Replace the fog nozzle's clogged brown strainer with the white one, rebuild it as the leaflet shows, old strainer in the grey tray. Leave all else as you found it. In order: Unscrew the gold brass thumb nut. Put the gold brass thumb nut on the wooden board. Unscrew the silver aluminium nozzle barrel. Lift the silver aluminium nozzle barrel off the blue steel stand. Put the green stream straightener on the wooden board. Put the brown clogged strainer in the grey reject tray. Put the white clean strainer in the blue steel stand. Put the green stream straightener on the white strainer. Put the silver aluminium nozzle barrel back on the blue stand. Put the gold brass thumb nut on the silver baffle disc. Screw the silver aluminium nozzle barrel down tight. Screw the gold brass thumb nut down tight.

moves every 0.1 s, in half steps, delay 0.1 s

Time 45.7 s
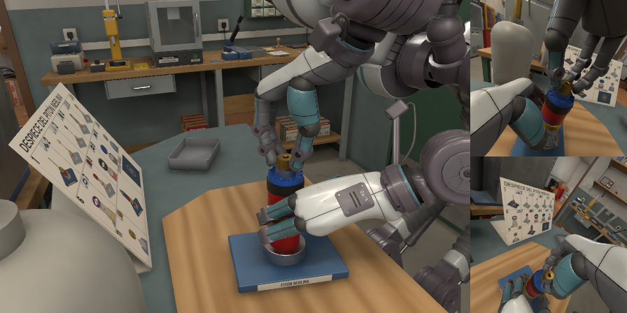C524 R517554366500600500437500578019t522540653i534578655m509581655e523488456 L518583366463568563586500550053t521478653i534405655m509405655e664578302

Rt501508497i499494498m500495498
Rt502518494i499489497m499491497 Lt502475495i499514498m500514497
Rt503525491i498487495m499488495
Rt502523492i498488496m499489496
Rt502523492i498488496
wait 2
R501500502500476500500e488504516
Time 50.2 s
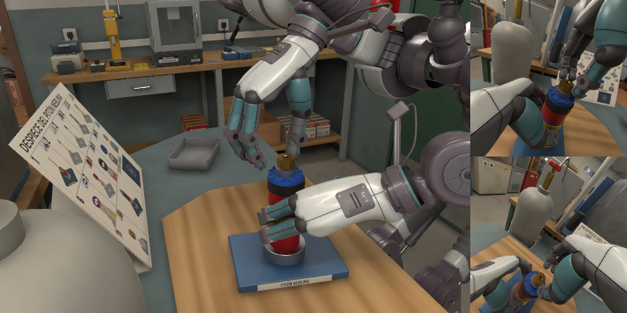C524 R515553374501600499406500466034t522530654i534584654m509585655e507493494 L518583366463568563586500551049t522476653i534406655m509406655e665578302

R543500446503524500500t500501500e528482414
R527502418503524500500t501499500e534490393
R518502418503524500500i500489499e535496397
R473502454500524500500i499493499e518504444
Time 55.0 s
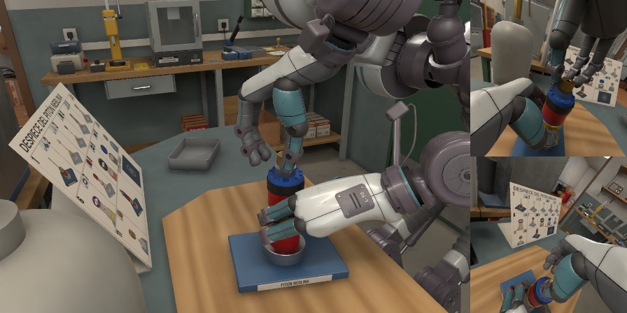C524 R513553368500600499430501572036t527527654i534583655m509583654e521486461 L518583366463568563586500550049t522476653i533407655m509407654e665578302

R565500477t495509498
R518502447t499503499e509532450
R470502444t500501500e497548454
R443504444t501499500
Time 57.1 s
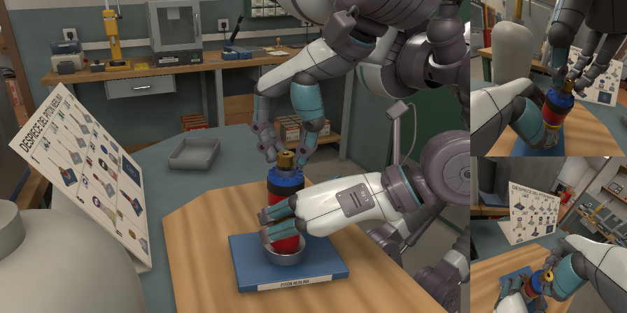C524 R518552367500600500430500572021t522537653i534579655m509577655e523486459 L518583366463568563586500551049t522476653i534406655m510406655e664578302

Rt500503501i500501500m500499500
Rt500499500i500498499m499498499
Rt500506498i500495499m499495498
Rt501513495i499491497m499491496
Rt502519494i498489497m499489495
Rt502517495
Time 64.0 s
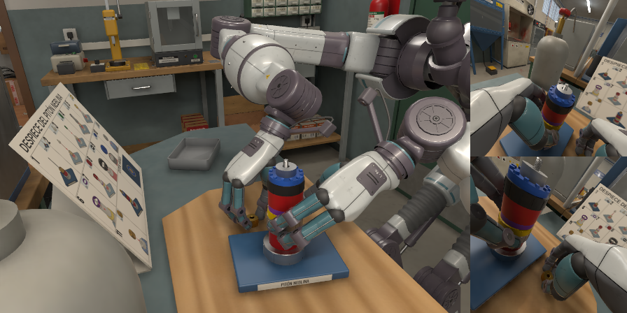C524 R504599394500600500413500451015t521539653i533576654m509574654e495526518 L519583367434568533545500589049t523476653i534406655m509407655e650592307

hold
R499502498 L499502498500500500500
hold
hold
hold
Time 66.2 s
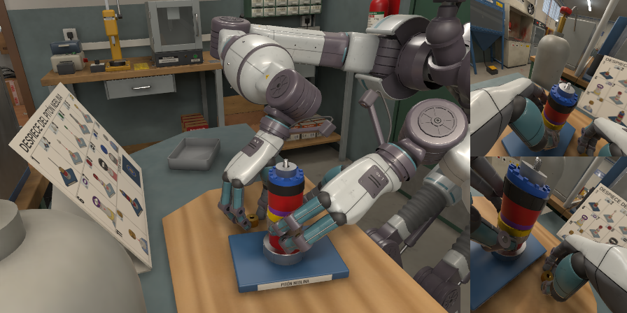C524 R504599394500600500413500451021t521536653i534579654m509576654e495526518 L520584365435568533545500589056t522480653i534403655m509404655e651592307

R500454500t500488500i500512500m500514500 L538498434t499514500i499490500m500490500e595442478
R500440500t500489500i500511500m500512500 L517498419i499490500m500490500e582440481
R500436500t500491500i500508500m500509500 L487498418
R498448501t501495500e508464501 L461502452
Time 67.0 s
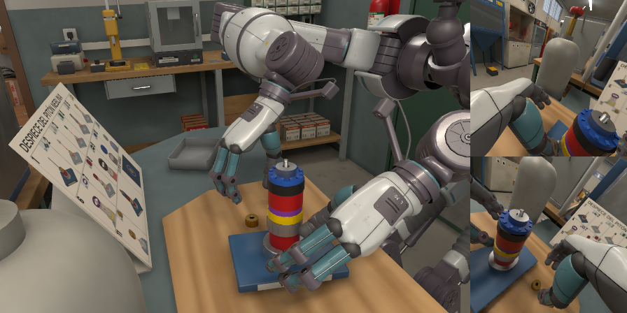C524 R504582394500600500413500451057t522519653i534596654m509596654e497517520 L519583350435568534546499589081t515491652i533390655m509390655e663584304

L486504560t508503501
L467504547t508501501
L461504537t509497501e431528515
L490502538t508493502
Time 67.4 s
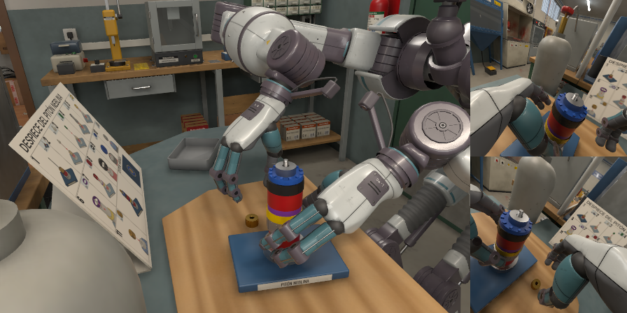C524 R505581394500600500412500452057t522519653i534596654m509596654e497517520 L516583361435568534546500589092t520502652i533390655m509390655e653590307

L530500535t505491501
L560500493t500496500
L562498440t496499500e614442475
L532498406e609430476
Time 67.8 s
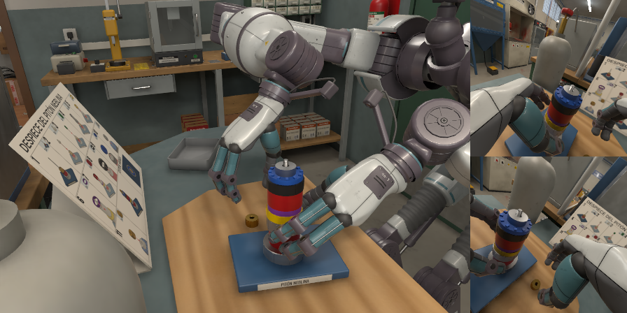C524 R504581394500600500412500452057t522519653i534596654m509596654e497517520 L523584362435568533545500589083t525493654i533390655m509390655e654591307

L492498403t497501500e565450486
L460500442
L450500491
L474502528
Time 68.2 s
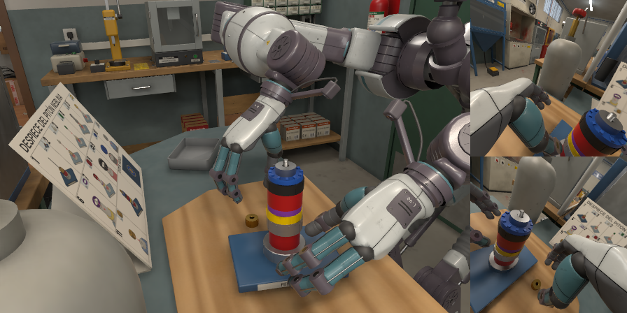C524 R505581394500600500412500452057t522519653i534596654m509596654e497516519 L520583347435568533545499589084t522494654i533389655m509390655e667582304

L504500547
L505504560t506504500
L486506560t508505500
L467504550t509503500e431534515
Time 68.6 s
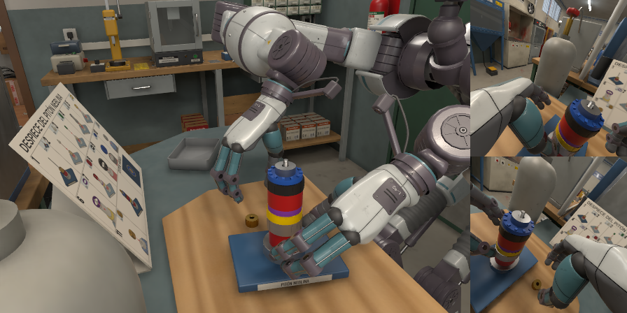C524 R505581394500600500412500452057t522519653i534596654m509596654e497516519 L519583357435568534546500589088t516498652i533389655m509390655e657588306

L461504540t510498501e428530515
L490500538t508495501e457520511
L529498533t506493501e497506503
L557498492t499496500e562476486
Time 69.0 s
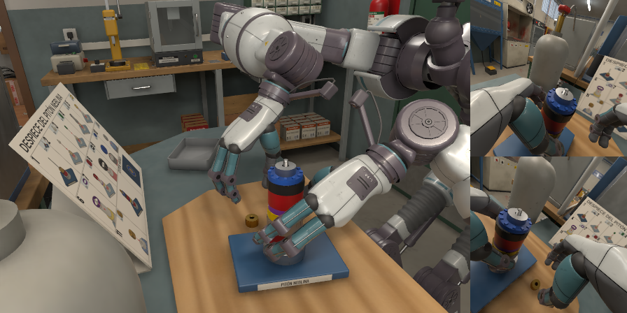C524 R504582394500600500412500452057t522519653i534596654m509596654e497517520 L516583365435568533545500589087t525497653i533389655m509390655e648592308

L563498442t496498500e614444475
L533498407e612436476
L492500403e565452486
L460502442
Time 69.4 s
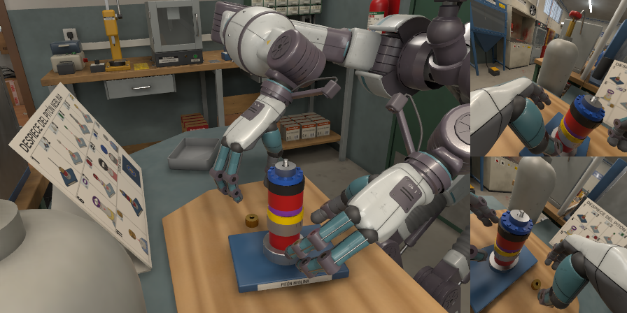C524 R505581394500600500412500452057t522519653i534596654m509596654e497517519 L524583349435568533545500589084t522494653i533389655m509390655e668581303

L450500491
L474500528
L504498547t502501500
L505504560
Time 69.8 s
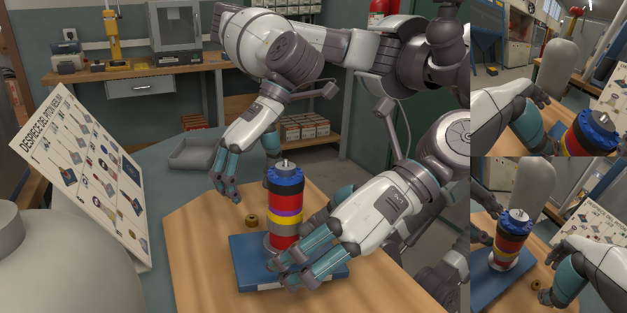C524 R505581394500600500412500452057t522519653i534596654m509596654e497517519 L520582351435569534546499589079t516489653i533389655m509390655e662585304

L486506560t508507501
L467504550t509503501e431534515
L461504540t510499501e429530517
L490502538t508494501e458520513
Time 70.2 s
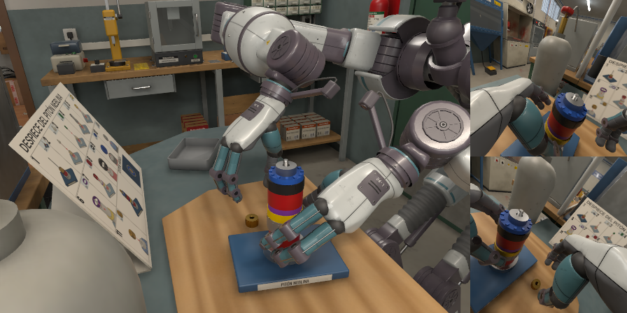C524 R504581395500600500412500452057t522519653i534596654m509596654e497517520 L516583361435568534546500589092t520502653i533389655m509390655e653590306

L530498535t505493501e500506503
L557498492t499496500e562476486
L562498440t496498500e612442473
L533500407e609434476
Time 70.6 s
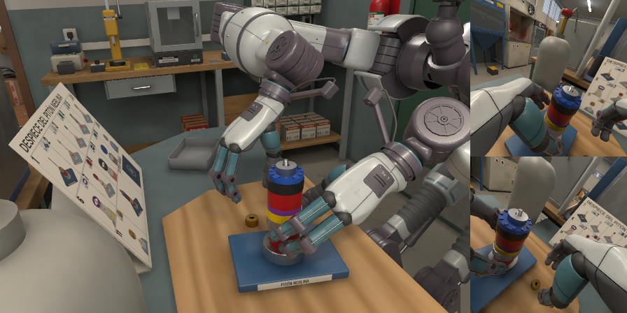C524 R504581394500600500412500452057t522519653i534596654m509596654e497517520 L524583360435568532545500590084t524494653i533389655m509390655e661587305

L492500403t497500500e565450486
L460500442e499496498
L450500491e450528507
L474500528
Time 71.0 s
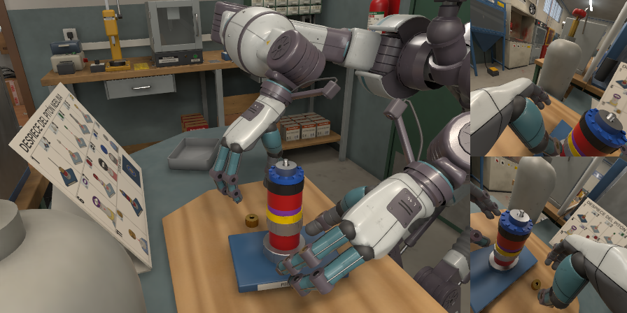C524 R504582394500600500412500452057t522519653i534596654m509596654e497517519 L519583347435568533545499589084t519494653i533389655m509390655e664584304

L504498547
L505502560t506504500
L486504560t508505500
L467504550t509503501
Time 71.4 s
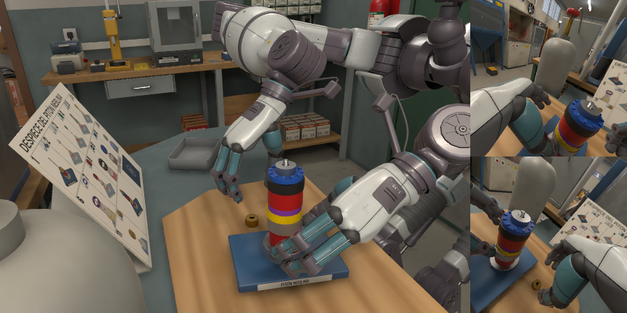C524 R505581394500600500412500452057t522519653i534596654m509596654e497517519 L520582356435568534546500589086t515496652i533389655m509390655e660586305

L461504540t510498501
L490502538t509495501e458518510
L524500540t506493501e490506504
L529498527t499496500
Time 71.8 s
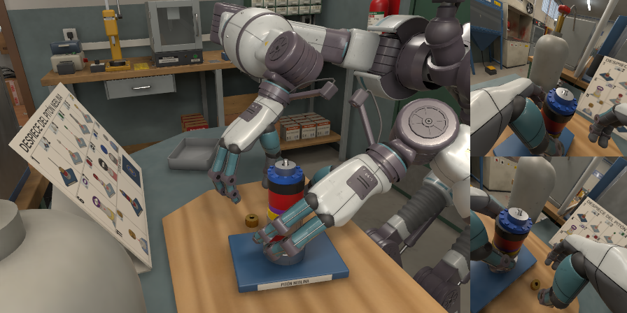C524 R504582394500600500412500452057t522519653i534596654m509596654e497517520 L516583365435568533545500589087t526497653i533389655m509390655e648593308

Lt496498500
Lt495500500
L497502500
hold
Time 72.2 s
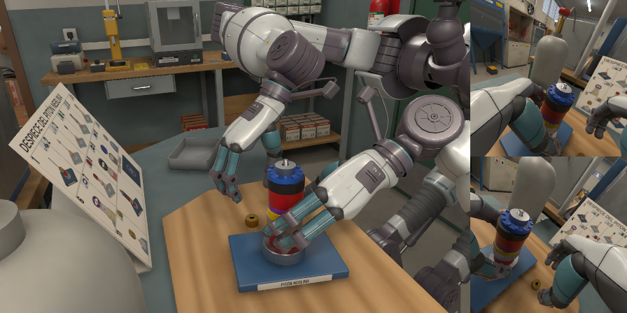C524 R504582394500600500412500452057t522519653i534596654m509596654e497517519 L519583367435568533545500589085t522494653i533389655m509390655e649593308

hold
hold
hold
L528500465
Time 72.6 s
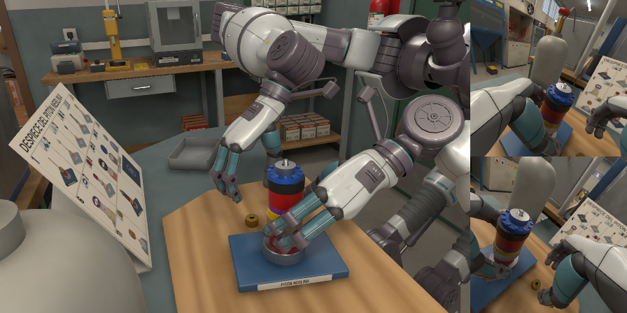C524 R505581394500600500412500452057t522519653i534596654m509596654e497517519 L519583367435568533545500589085t522495653i533389655m509390655e648593308

L551500428e617440472
L535498403e615430473
L496498402e568452486
L461500444e499496498
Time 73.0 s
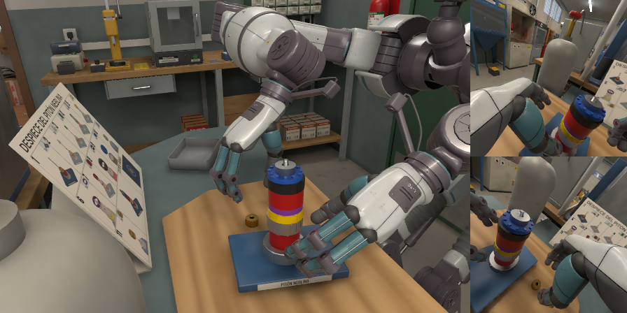C524 R505581394500600500412500452057t522519653i534596654m509596654e497517519 L525583352435568533545500589085t521495653i533389655m509390655e666584304

L448502492e450528507
L473502529e453530507
L504500547e473520505
L503502561t507503500e461530510
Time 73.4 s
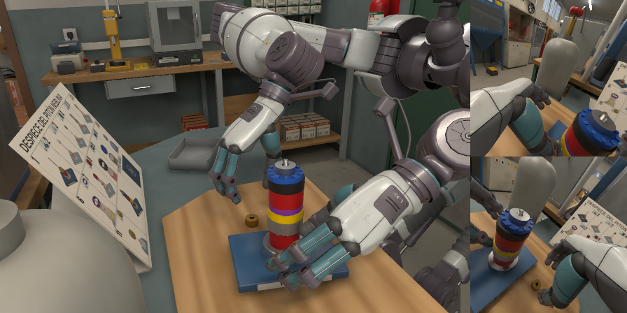C524 R504582394500600500412500452057t522519653i534596654m509596654e497517519 L519583350436569534546499589082t515492653i533389655m509390655e662584304

L485502559t508503500e444538515
L466502549t510501501e432538517
L461502540t511497501e429534517
L490502538t509493501
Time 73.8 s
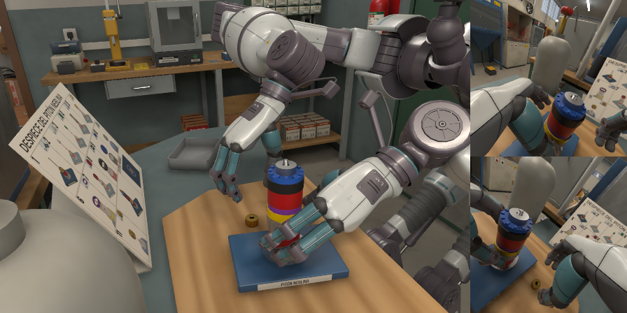C524 R504581395500600500412500452057t522519653i534596654m509596654e497516520 L516583361435568534546500589091t519501652i533389655m509390655e653590307

L530500535t505492501
L560498493t499497500
L563498442t496500500e614440472
L532498406t495501500
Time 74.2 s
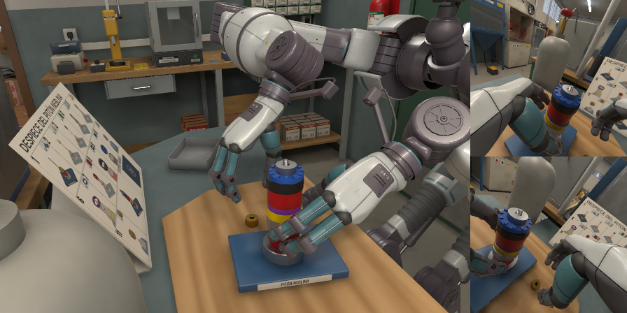C524 R504581394500600500412500452057t522519653i534596654m509596654e497517520 L523583363435568533545500589084t526494653i533389655m509390655e653592307

L492498400
L460500442
L451502493
L475502530
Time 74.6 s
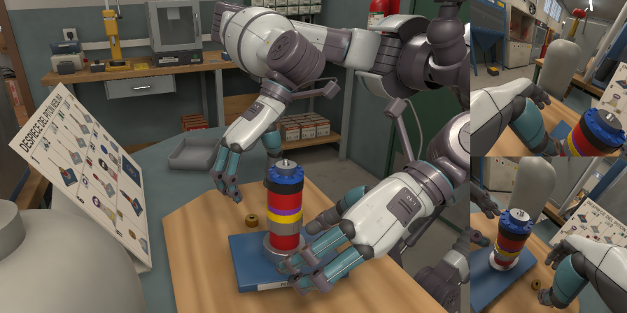C524 R505581394500600500412500452057t522519653i534596654m509596654e497517519 L520583347435568533545499589085t521495653i533389655m509390655e667583304

L504500547
L502504560t507503500e463524509
L485504559t508503500e444532512
L467502550t509501501e431536515
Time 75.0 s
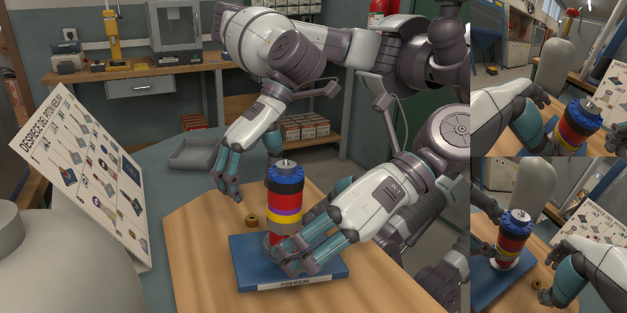C524 R505581394500600500412500452057t522519653i534596654m509596654e497517519 L520582356435568534546500589087t515497652i533389655m509390655e660587305

L461502540t510497501e428536518
L490500538t509494501e458522513
L530500535t506493501e500506503
L559500491t499497500e565476486
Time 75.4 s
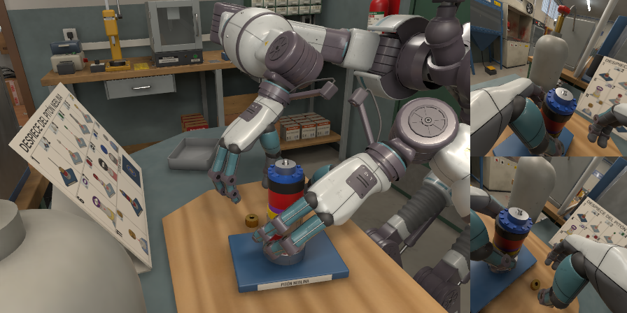C524 R504582394500600500412500452057t522519653i534596654m509596654e497517520 L516583365435568533545500589086t526496653i533389655m509390655e647593308

L562498440t496499500e614442472
L532498406t495500500
L492498403
L460500442
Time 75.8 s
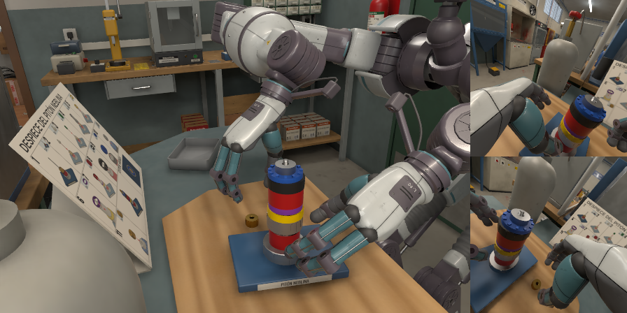C524 R505581394500600500412500452057t522519653i534596654m509596654e497517519 L525583352435568533545500589084t522494653i533389655m509390655e666584304

L451502493
L475500530
L504500547t502501500
L502504560t507504500e463524509
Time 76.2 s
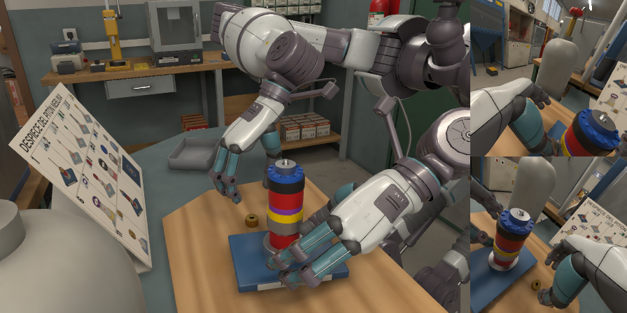C524 R505582394500600500412500452057t522519653i534596654m509596654e497517519 L519582350436569534546499589082t515492653i533389655m509390655e662585304

L485504559t508503500
L467502550t509501501
L461502540t510497501
L490500538t509494501
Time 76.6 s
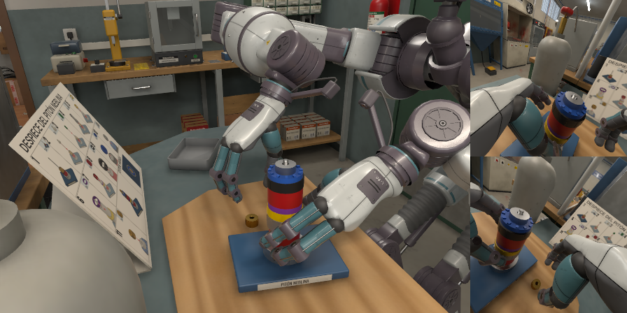C524 R504581395500600500412500452057t522519653i534596654m509596654e497517519 L516583361435568534546500589091t519501652i533389655m509390655e653591307

L530500535t506493501
L559498491t499497501e565472483
L562498440t496499500e615438471
L533498407t495500500e611432475
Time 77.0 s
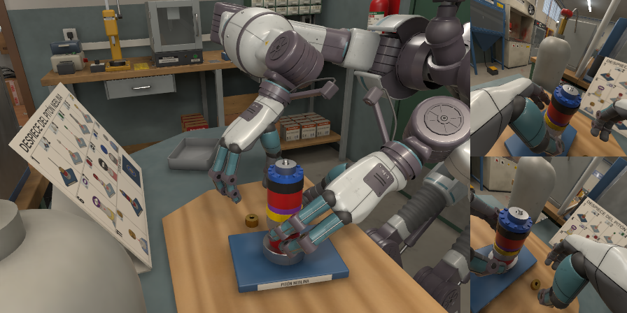C524 R504581394500600500412500452057t522519653i534596654m509596654e497517520 L522582362435568533545500589084t525494654i533389655m509390655e653592307

L492500403e565454486
L460500442e497496497
L450502491e451526505
L473500529
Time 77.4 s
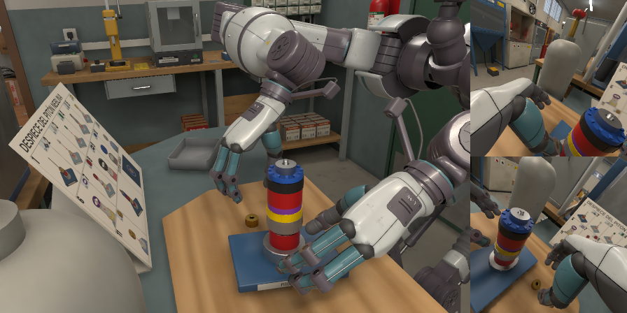C524 R505582394500600500412500452057t522519653i534596654m509596654e497517519 L520583347435568533545499589084t522494654i533389655m509390655e667583304

L505498549t502501500
L505502560t507504500
L485504559t508503500
L466504549t509501501
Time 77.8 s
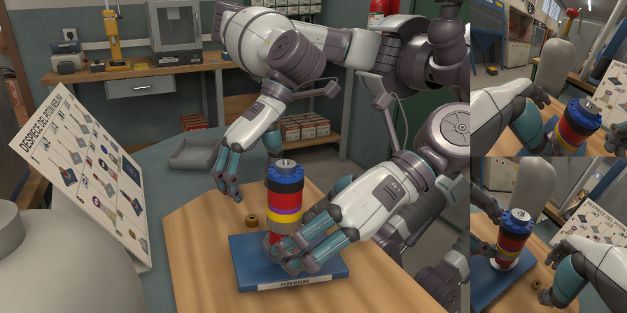C524 R505581394500600500412500452057t522519653i534596654m509596654e497517519 L520582356435568534546500589087t516497652i533389655m509390655e659587305

L462502539t509496501
L492500536t506493501e461516510
L532498533t503492501e503500500
L559498491t498497500e565472483
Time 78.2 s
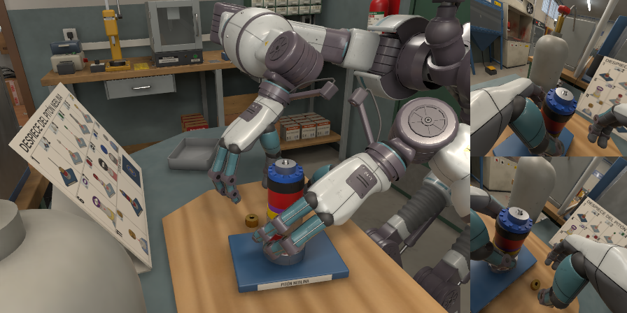C524 R504582394500600500412500452057t522519653i534596654m509596654e497517520 L516583365435568533545500589085t525495653i533389655m509390655e647594308

L563498442t496500500e614440472
L533500407
L492498403
L460500442
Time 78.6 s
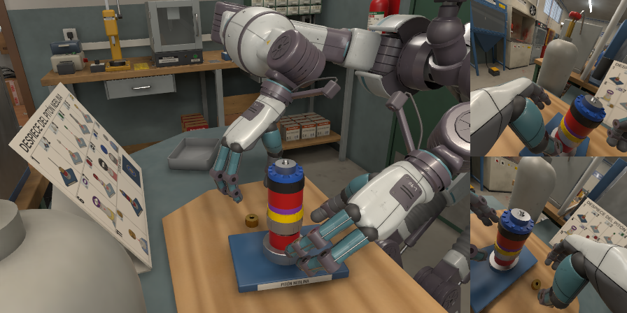C524 R505581394500600500412500452057t522519653i534596654m509596654e497517519 L524582349435568533545500589084t522494653i533389655m509390655e668582304

L450500491
L473502529
L504500547
L503504558t507503500e464524508
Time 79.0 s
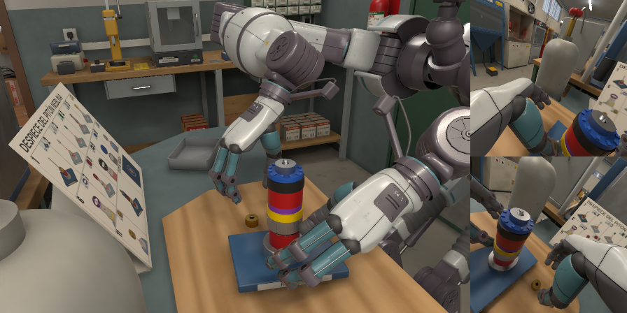C524 R505582394500600500412500452057t522519653i534596654m509596654e497517519 L519582350436569534546499589082t516492653i533389655m509390655e662586305

L485504559t507502500e444530512
L467502547t508500501
L462502539t508496501
L492502536t507493501
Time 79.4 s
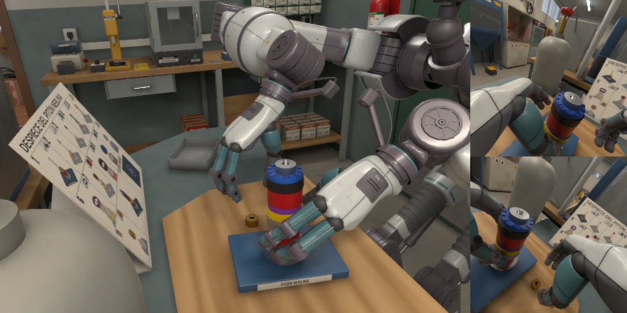C524 R504581395500600500412500452057t522519653i534596654m509596654e497517520 L516582361435568534546500589091t520501653i533389655m509390655e652591307

L524500540t504492501
L529498527t499497500
L513498512t497500500
Lt496501500
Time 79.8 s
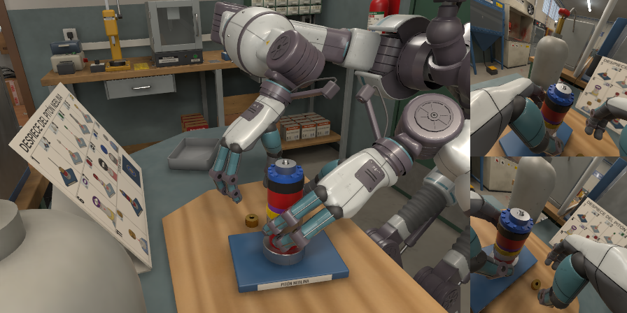C524 R505581394500600500412500452057t522519653i534596654m509596654e497517519 L519582367435568533545500589084t525493653i533389655m509390655e648594309

hold
hold
hold
L499500498t500499500i500501500m500502500
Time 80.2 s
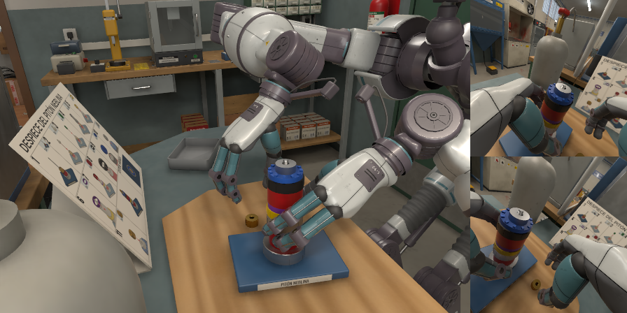C524 R504581394500600500412500452057t522519653i534596654m509596654e497517519 L519582368435568533545500589085t522495654i533389655m509390655e648594309

L496500495t500496500i500504500m500505500
L496500495
Lt500496500i500504500m500505500
Lt500496500i500504500m500505500
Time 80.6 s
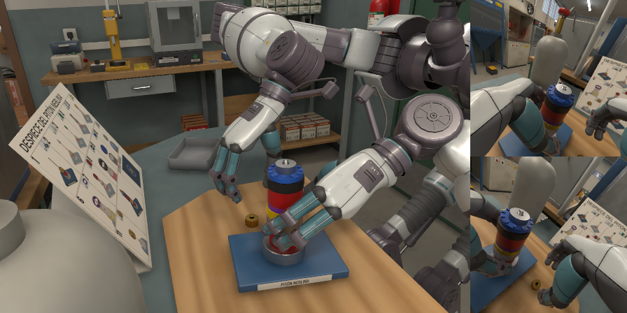C524 R504581394500600500412500452057t522519653i534596654m509596654e497517519 L518582367435568533545500589078t522491654i533393655m509394655e648594309

Li500504500m500505500
Lt500496500i500504500m500505500
Lt500496500i500504500m500505500
Li500505500m500505500
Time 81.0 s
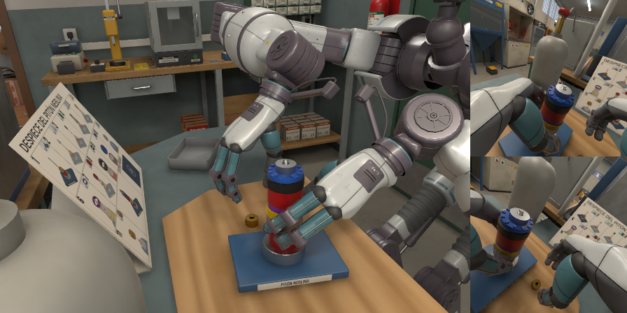C524 R504581394500600500412500452057t522519653i534596654m509596654e497517519 L518582367435568533545500589068t522487653i533397655m509400655e648594309

Lt500496500i500504500m500505500
Lt500496500i500505500m500505500
Lt500496500i500505500m500501500
Lt500496500i500505500
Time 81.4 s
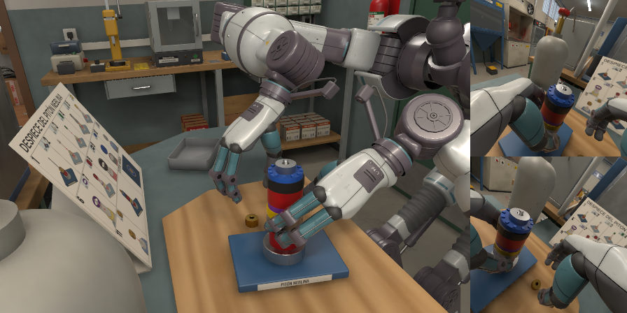C524 R504581394500600500412500452057t522519653i534596654m509596654e497517519 L518582367435568533545500589059t522483653i533403655m509405655e648594309

Lt500496500i500506500
Lt499496500i500502500
Lt499496500
Lt500495499i500504499m500504499
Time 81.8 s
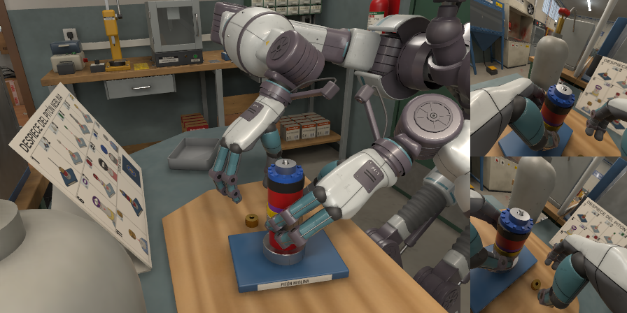C524 R504581394500600500412500452057t522519653i534596654m509596654e497517519 L518582367435568533545500589054t522480654i533406655m509404655e648594309

Lt501484497i499510498m500509497
Lt502474494i499515497m500514496
Lt502471494i499516497m500514496
Li499517497m499515497
hold
Lt503471493m499515496
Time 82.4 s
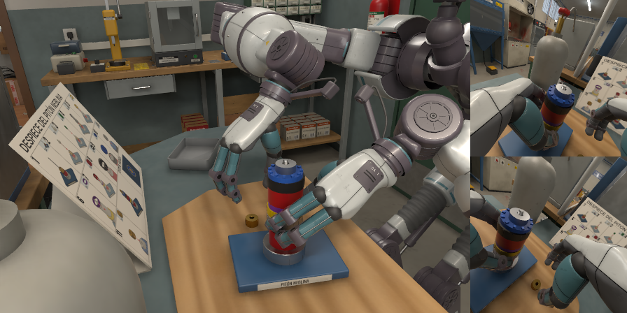C524 R504581394500600500412500452057t522519653i534596654m509596654e497517519 L518582367435568533545500589050t521477653i534408655m509407654e648594309

L501498502
L501496502
L500492500
L500490500
L501492502
hold
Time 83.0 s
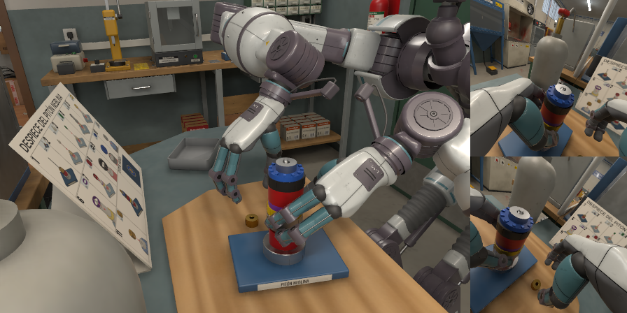C524 R504582394500600500412500452057t522519653i534596654m509596654e497517519 L518581367435568533545500589050t521477653i534408655m508407654e647594309

hold
hold
hold
L502480499e495486494
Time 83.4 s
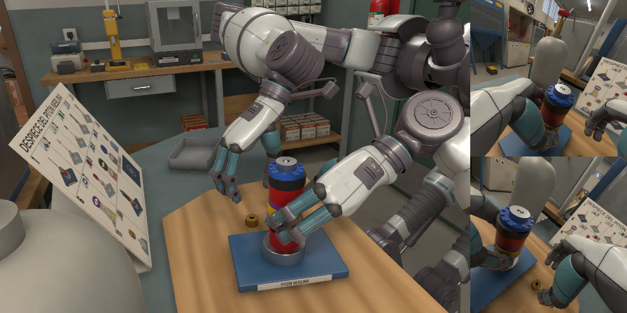C524 R504581394500600500412500452057t522519653i534596654m509596654e497517519 L518581367435568533545500589050t521477653i534408655m508407654e647594309

L502462499e485480492
L503450500e478480493
L501446502e473480494
L500434500e468474494
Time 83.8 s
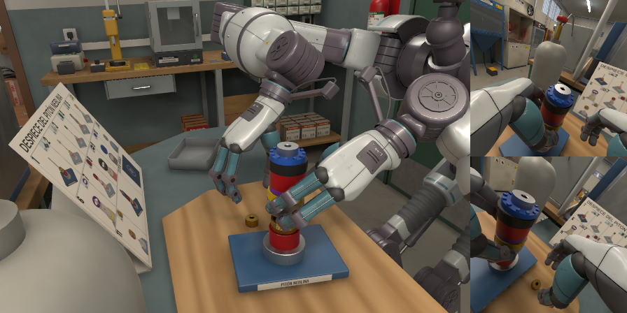C524 R504582394500600500412500452057t522519653i534596654m509596654e497517519 L518573367435568533545500589050t521477653i534408655m508407654e644591307

L500424500e461470495
L502416499e455464494
R500496500 L502416496e459462493
R503474495 L507430478e488464489
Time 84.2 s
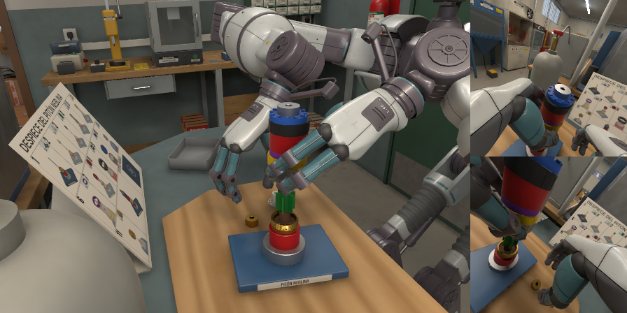C524 R504581394500600500412500452057t522519653i534596654m509596654e497516519 L518555366435568533545500589050t521477653i534408655m508407654e634582306

R505446488 L513446454e524468485
R510422481 L520468426e562476480
R513406475 L523484405e593480479
R512402474 L525496398e609480481
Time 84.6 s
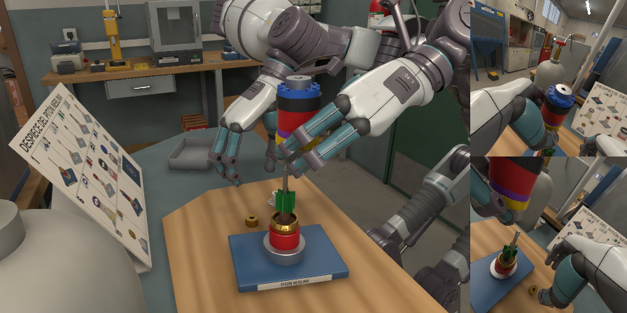C524 R506569391500600500412500452057t522519653i534596654m509596654e498511518 L521548355435569533545500589050t521477653i534408655m508407654e639578303

R512402471 L525496398500500503500t505471493i498517496m500514496
R520418456 L525496401
R530438437e516464430 L523496402
R533468423e516470422 L522496406
